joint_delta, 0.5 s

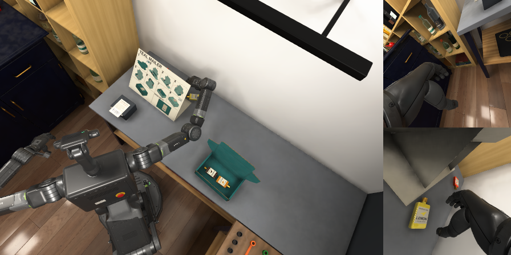R joints 47 71 9 56 81 -88 -82, 468 -697 79, 25 -28 -93, 74 67 0, 73, tips 15 3 125, 21 91 125, 4 91 125, -12 91 122, -28 93 108. L joints 46 92 -38 140 66 -47 33, 401 267 26, 10 -5 -99, -90 42 -11, 73, tips 15 -3 125, 21 -91 126, 4 -91 126, -12 -91 121, -28 -92 108. Torso joints 156. Base. Camera -286 -255 1374, 34 -22 -91, -38 -92 8

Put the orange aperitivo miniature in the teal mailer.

R492507515489505490559510t500495500i500505500m500505500r500505500l500504498 L500500500500500500500501t500500500i500500500m500500500r500500500l500500500 B500500500
